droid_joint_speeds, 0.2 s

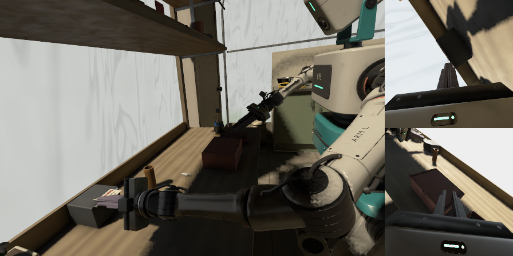R joints 63 90 -90 140 12 -24 53, 451 -222 143, 76 44 -48, 58 -79 19, 18. L joints 53 44 -67 59 -58 -8 14, 780 367 92, 97 -11 -20, -13 44 -89, 0. Torso joints 346. Base. Camera 322 735 438, 35 -90 -28, -94 -33 -10

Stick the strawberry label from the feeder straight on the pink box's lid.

[0.30, -0.15, 0.28, -0.11, 1.98, -0.31, -1.75, 0.86, 0.31, 0.12, -0.57, 0.15, 0.50, -0.25, -0.37, 0.98, 0.001, 0.000, 0.000, 0.00]
